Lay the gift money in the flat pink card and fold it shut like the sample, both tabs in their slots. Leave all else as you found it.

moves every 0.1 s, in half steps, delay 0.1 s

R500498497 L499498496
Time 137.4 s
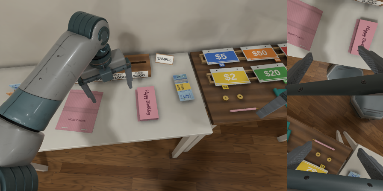C560 R608622308500600500410500457128e685569276 L470626325500600500590500543128e441571246

B500502499
B502507496
B504514492
R495496497 B506521489
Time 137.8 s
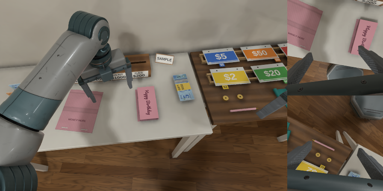C560 R608622307500600500409500458128e684569274 L469626326500600500591500542128e439571247

B508528485
B510534481
B512540478
B513546475
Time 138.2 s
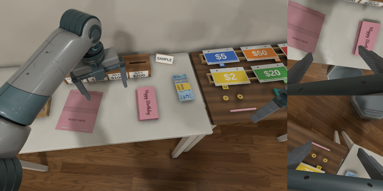C560 R600622302500600500407500463128e675568266 L463626328500600500593500537128e429571251

B515552472
B516556469
B518560467
B519563465
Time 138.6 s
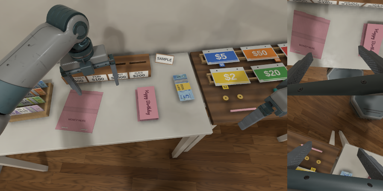C560 R588622295500600500404500472128e659568251 L454626333500600500596500528128e413571258

B520566463
B520568462
B521570461
B522571461
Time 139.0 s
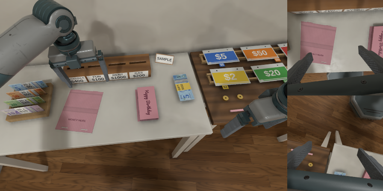C560 R572622287500600500402500483128e639569236 L444626339500600500598500518128e395571270

L499498498 B522572460
B521571461
B521569461
B520567463
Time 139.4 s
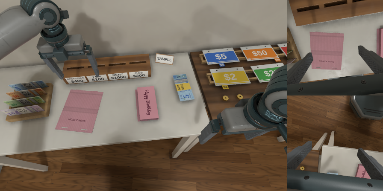C560 R555622281500600500400500494128e615569222 L433626348500600500600500506128e377571285

B519565464
B518562466
B518558468
B516553471
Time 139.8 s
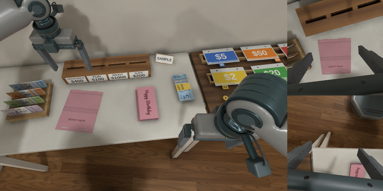C560 R539622277500600500400500504128e593569213 L425626356500600500600500496128e363571299

B514548473
B512543476
B511537479
B509531483
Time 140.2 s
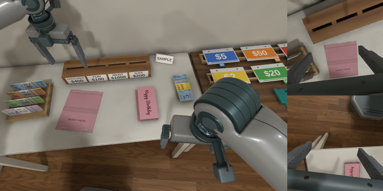C560 R528622275500600500401500511128e577569207 L420626363500600500599500489128e354571310

B507524487
B504517491
B502510494
hold
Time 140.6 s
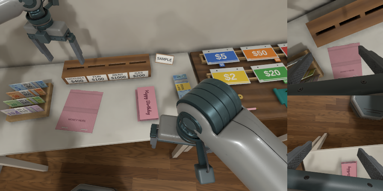C560 R523622275500600500401500514128e571569205 L418626365500600500599500486128e350571315

hold
hold
hold
hold
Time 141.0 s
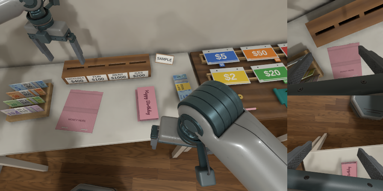C560 R524622275500600500401500515128e571569205 L419626365500600500599500485128e350571315

hold
hold
hold
R504502517500498500468 L497502479504510502460
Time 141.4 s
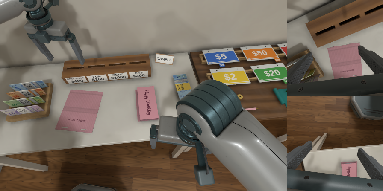C560 R524622275500600500401500515128e570569205 L418626365500600500599500486128e350571315

R508506540500496500500 L496506459508522506460
R515512566500494500500 L492510438513534510460
R518516582502492499500 L491512428515542511460
R523518594502492499500 L493512421516544513460
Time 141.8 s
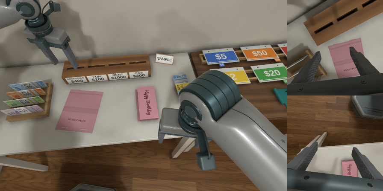C560 R526624283499600499401500512096e569567211 L417628358496600507595506471052e344570315

R525518597502492499500e477480572 L495512420516546513460
R526518598502492499500e474480575 L496510419515546514460
R526518598502490499500e473482573 L495512420515546514500
R525518600502490499500 L496512419515546514500e489486496
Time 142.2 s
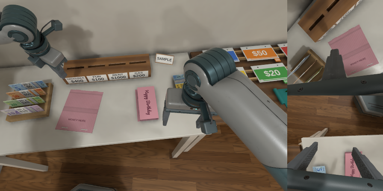C560 R531627299500600499400500507096e566564222 L417630345492598518584517448000e339569314

R525520600502490499500 L495512420516546513500
R523518601502492499500 L496512419516546513500
R523518601503492500500 L496512419516544513500
R525518603504490499500 L498512418515544514500
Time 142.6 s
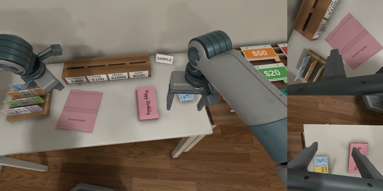C560 R535631316499600499400500502096e561563235 L417632332491595530566528431000e338567314

R526520601504490499500e457504582 L498512420515546514500
R525522600503490497500 L498512420515546514500
R524524598502492499500 L498516420515546514500
R522528597502492499500 L499520422516546513500
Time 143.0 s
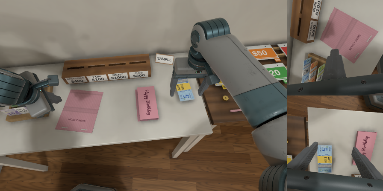C560 R540635332499600499400499496096e554564248 L416635319493591541544539419000e340565314

R524534595502490499500 L500526423516546513500
R524544590502490499500 L502532425516546513500
R522554584503490497500 L501540428515544514500e545506503
R518566574503492497500 L501554431515544514500
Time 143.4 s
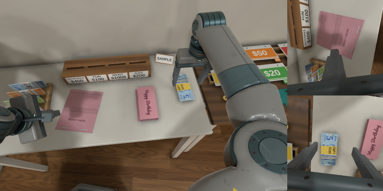C560 R544641347499600499400499491096e544570262 L417640308498586551519550416000e346565314

R516570565503492497500 L501566436515544514500
R513564552 L500570445515540511500
R510550539502496499500 L501562455511534509500
R504530523 L500540469508522506500
